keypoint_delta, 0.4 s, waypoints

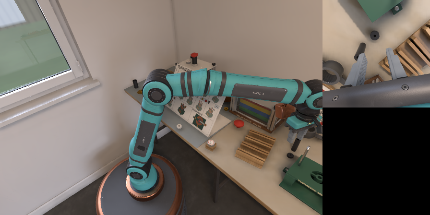R 474 638 512, 0 100 1, -97 0 -26, 37. Base. Camera 754, -9 60 79, 99 15 0

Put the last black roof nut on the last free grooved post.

R505571490499500500499500498 B500500500
